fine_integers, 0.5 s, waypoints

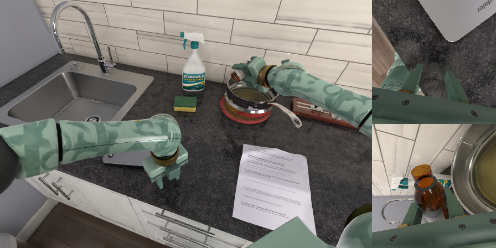R 595 -485 188, 92 6 -38, -32 -45 -83, 40. L 385 -112 43, 0 1 -100, 13 -99 -1, 44. Camera 106 -36 579, 62 -30 -72, -43 -90 0
59467,-48536,18793,-18960,11047,-12120,4006,38536,-11185,4261,-31286,-2098,-1,4424

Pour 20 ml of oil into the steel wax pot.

59399,-48507,18867,-18959,11055,-12105,2991,38536,-11163,8415,-31263,-2112,15,4424
